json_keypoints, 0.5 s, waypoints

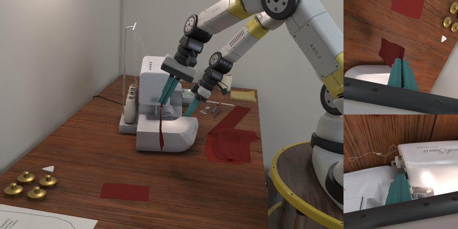R 606 -501 90, 45 9 -89, -20 98 0, 0. L 655 -172 255, 37 7 -93, 92 14 37, 3. Camera 435 1094 682, 14 -93 -35, -98 -17 7
{"right": {"points": [552.5, -512.3, 196.5, 608.3, -511.3, 89.8, 604.3, -491.7, 89.8]}, "left": {"points": [610.5, -180.0, 366.3, 665.2, -170.3, 259.4, 644.3, -173.4, 250.8]}}

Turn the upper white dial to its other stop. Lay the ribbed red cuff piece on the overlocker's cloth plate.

{"right": {"points": [543.3, -514.7, 222.2, 597.1, -514.1, 114.4, 593.1, -494.2, 114.4]}, "left": {"points": [647.1, -289.5, 362.9, 737.6, -272.2, 284.8, 719.2, -275.4, 267.1]}}
